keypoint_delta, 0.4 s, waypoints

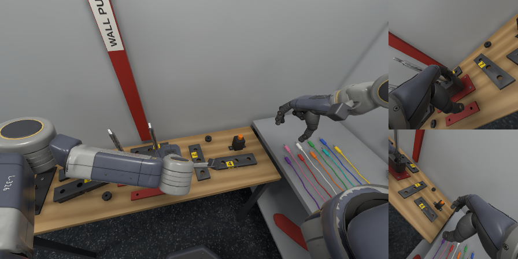R 289 364 333, -1 100 0, -46 0 89, 63, tips 16 7 125, 24 86 126, 6 86 126, -10 40 66, -22 39 59. L -75 518 297, -14 99 9, 21 12 -97, 69, tips 15 -5 125, 24 -89 126, 7 -88 126, -10 -40 66, -22 -39 60. Base. Head -12 48. Camera 1417, 0 74 67, 100 0 0

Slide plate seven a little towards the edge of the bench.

R499500499499501505503501497t500500500i500500500m500500500r500500500l500500500 L572557591516504525518494515t500500500i500500500m500500500l500500500 B500500500
